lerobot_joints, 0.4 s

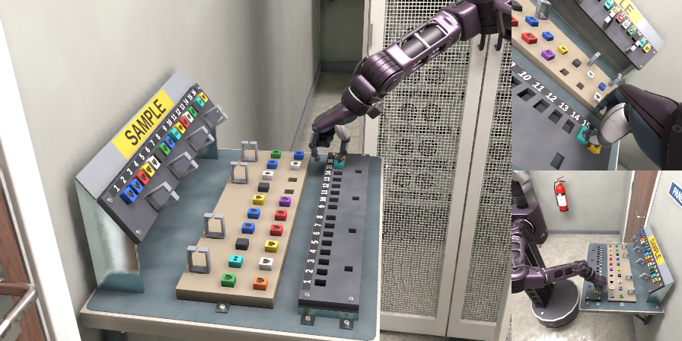R joints 100 68 -120 111 53 -44 59, 501 -282 48, 0 1 -100, 100 3 0, 20, tips 11 16 104, 13 61 106, 5 37 62, -8 34 55, -18 32 49. Torso joints 660. Base. Camera 379 789 597, 22 -85 -47, -97 -23 -5
{"j1.pos": 100.0, "j2.pos": 68.3, "j3.pos": -119.9, "j4.pos": 110.6, "j5.pos": 52.9, "j6.pos": -44.5, "j7.pos": 59.1, "grip.pos": 25, "thumb_x.pos": 11.5, "thumb_y.pos": 16.4, "thumb_z.pos": 103.8, "index_x.pos": 12.6, "index_y.pos": 61.4, "index_z.pos": 105.7, "middle_x.pos": 5.1, "middle_y.pos": 36.6, "middle_z.pos": 61.8, "ring_x.pos": -8.4, "ring_y.pos": 33.7, "ring_z.pos": 54.8, "little_x.pos": -17.9, "little_y.pos": 31.9, "little_z.pos": 48.9, "t1.pos": 659.8, "forward.pos": 0.0, "left.pos": 0.0, "turn_left.pos": 0.0}

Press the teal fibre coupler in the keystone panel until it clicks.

{"j1.pos": 97.9, "j2.pos": 67.7, "j3.pos": -120.3, "j4.pos": 109.4, "j5.pos": 50.7, "j6.pos": -42.8, "j7.pos": 60.6, "grip.pos": 21, "thumb_x.pos": 12.9, "thumb_y.pos": 18.8, "thumb_z.pos": 104.5, "index_x.pos": 12.6, "index_y.pos": 61.6, "index_z.pos": 105.6, "middle_x.pos": 5.0, "middle_y.pos": 36.8, "middle_z.pos": 62.0, "ring_x.pos": -8.5, "ring_y.pos": 33.8, "ring_z.pos": 55.1, "little_x.pos": -18.0, "little_y.pos": 32.9, "little_z.pos": 50.0, "t1.pos": 658.6, "forward.pos": 0.1, "left.pos": 0.2, "turn_left.pos": 0.0}
